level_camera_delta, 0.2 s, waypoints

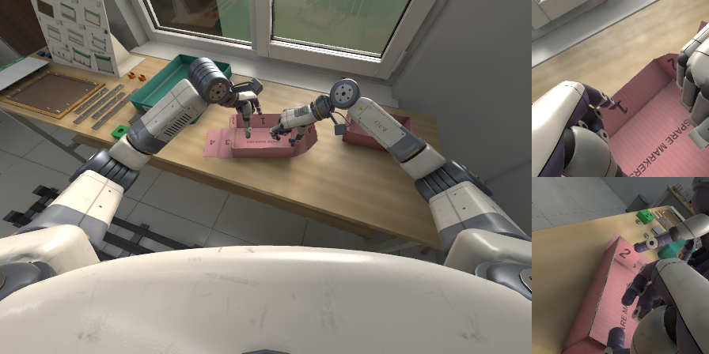R 60 467 409, -24 97 1, -97 -24 0, 15, tips 17 26 105, 17 69 107, 6 44 74, -10 40 66, -21 39 60. L -39 433 459, 21 97 -11, -31 -4 -95, 72, tips 15 12 123, 15 -105 124, 6 -43 75, -10 -40 66, -22 -39 59. Base. Head 0 60. Camera 516, 0 87 50, 100 0 0

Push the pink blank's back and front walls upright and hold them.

R500517501499499502508t497492504i500499500m500500501r500500500l500500500 L508499516493481491499t500500500i500500500m500500500r500500501l500500501 B500500500
